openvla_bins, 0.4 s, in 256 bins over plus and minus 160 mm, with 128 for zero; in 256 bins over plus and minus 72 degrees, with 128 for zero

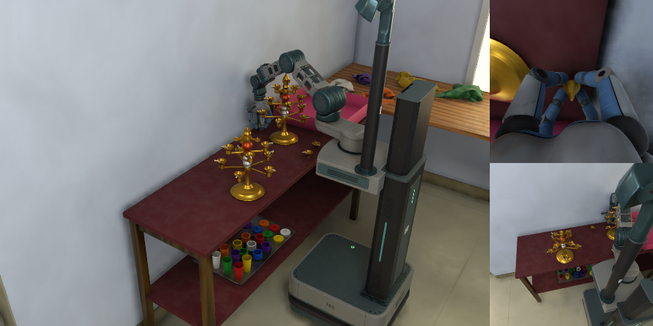R 83 -200 2773, 4 84 54, -17 -53 83, 26, tips 0 -21 157, 22 0 157, 0 24 158, -23 0 157. Base. Camera 1273, 0 -86 -51

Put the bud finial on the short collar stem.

127 125 127 128 128 128 17 128 125 131 132 128 132 128 133 133 124 128 132 128 128 128
